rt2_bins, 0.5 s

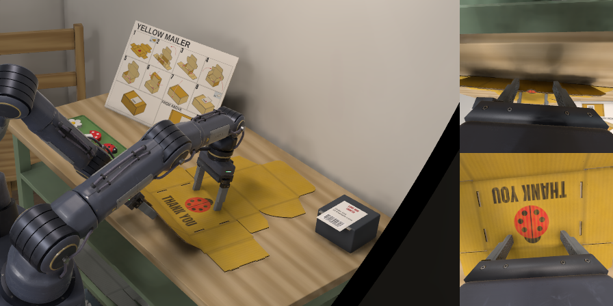R 608 -36 17, -23 2 -97, 10 100 0, 99. L 421 -16 43, 63 -6 -77, 10 100 0, 70. Base. Camera -441 -1342 1161, 56 65 -51, 78 -62 7

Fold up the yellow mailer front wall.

0 128 128 128 128 128 128 23 129 128 128 127 128 127 93 128 128 128
